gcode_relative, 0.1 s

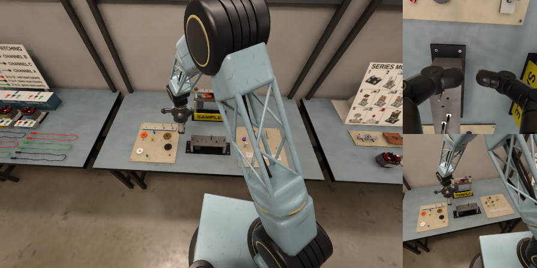R 570 420 1019, 5 2 -100, 99 12 5, 15, tips 0 -20 158, 30 125 157, 0 18 160, -30 125 157. Base. Camera 11 216 1791, 56 10 -82, 17 -99 0

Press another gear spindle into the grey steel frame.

G91 G1 X7.1 Y21.5 Z-3.9 A-0.1 B-0.1 C0.0 S14.5
